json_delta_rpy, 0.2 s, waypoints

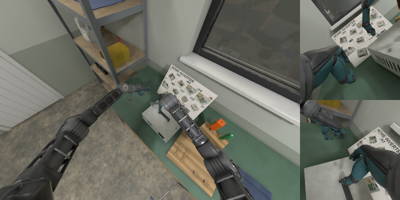R 581 12 185, -8 7 -99, 99 12 -7, 73, tips 15 4 124, 21 92 126, 4 93 125, -12 95 122. L 695 144 139, 23 -25 -94, -62 71 -34, 14, tips 17 -26 106, 17 -68 107, 6 -43 74, -10 -40 66. Base. Head 11 59. Camera 227 14 827, 51 10 -86, 20 -98 0

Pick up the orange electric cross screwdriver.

{"right": {"position": {"x": -19.7, "y": -93.1, "z": 17.1}, "rotation": {"roll": -1.5, "pitch": -0.9, "yaw": -11.7}, "grip": 0.66, "thumb": {"thumb_x": 0.0, "thumb_y": 6.7, "thumb_z": 0.1}, "index": {"index_x": 0.0, "index_y": -5.5, "index_z": -0.4}, "middle": {"middle_x": 0.0, "middle_y": -6.5, "middle_z": 0.0}, "ring": {"ring_x": 0.0, "ring_y": -7.5, "ring_z": 0.0}}, "left": {"position": {"x": 0.1, "y": -0.2, "z": 0.0}, "rotation": {"roll": 0.0, "pitch": 0.2, "yaw": 0.2}, "thumb": {"thumb_x": -0.4, "thumb_y": -0.1, "thumb_z": 0.1}, "index": {"index_x": -0.6, "index_y": -0.4, "index_z": -0.2}, "middle": {"middle_x": -0.3, "middle_y": 0.3, "middle_z": -0.8}, "ring": {"ring_x": 0.0, "ring_y": -0.1, "ring_z": -0.3}}, "base": {"forward": -0.1, "left": -0.1, "turn_left": 0.0}, "head": {"pan": 0.7, "tilt": 0.2}}
